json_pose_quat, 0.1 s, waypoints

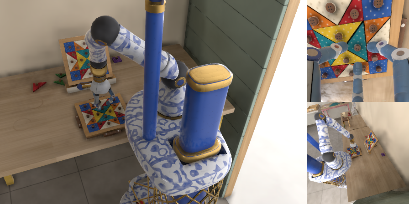R 302 241 55, 2 0 -100, 78 -63 1, 40, tips 0 -28 146, 23 13 146, -25 14 146. Base. Camera -840 502 1107, 68 -31 -67, -39 -92 4
{"arm": {"position": [0.302, 0.241, 0.055], "rotation": [0.002, 0.902, 0.431, 0.009], "gripper": 0.040, "thumb": [0.000, -0.028, 0.146], "index": [0.023, 0.013, 0.146], "middle": [-0.025, 0.014, 0.146]}, "base": [0.000, 0.000, 0.000]}

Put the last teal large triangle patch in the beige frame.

{"arm": {"position": [0.302, 0.254, 0.111], "rotation": [0.003, 0.903, 0.430, 0.008], "gripper": 0.046, "thumb": [0.000, -0.030, 0.146], "index": [0.026, 0.015, 0.146], "middle": [-0.028, 0.016, 0.146]}}
